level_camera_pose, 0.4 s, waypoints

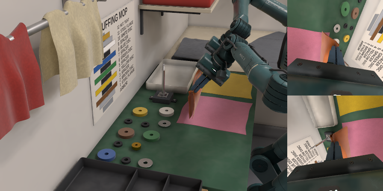R 233 553 1356, -57 81 17, 77 59 -23, 2. L 177 556 1175, -56 81 19, -77 -59 25, 2. Base. Camera 700, -1 44 90, 100 1 0
R558638589443581517577559477002 L544639544444581519423441525002 B500500500

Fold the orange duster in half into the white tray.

R560638604440578518575562477000 L546639558441579519425438525000
